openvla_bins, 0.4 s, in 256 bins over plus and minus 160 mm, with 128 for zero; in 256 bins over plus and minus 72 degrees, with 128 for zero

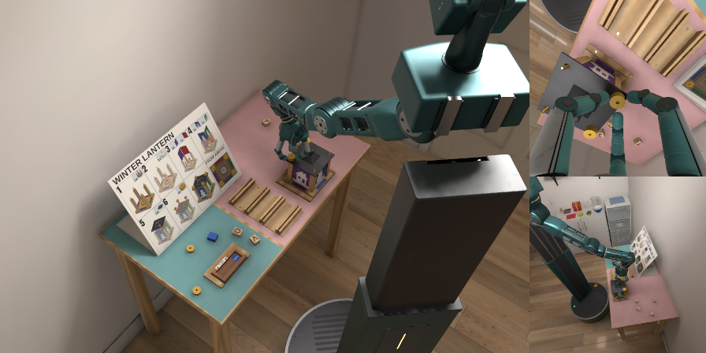R 89 -75 1765, -2 64 77, -86 -41 31, 32, tips 0 -24 152, 21 12 153, -21 12 152. Base. Camera 1469, 1 -63 -78

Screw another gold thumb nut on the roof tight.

128 129 128 130 73 60 56 128 128 128 128 128 128 128 128 128 128 128 128
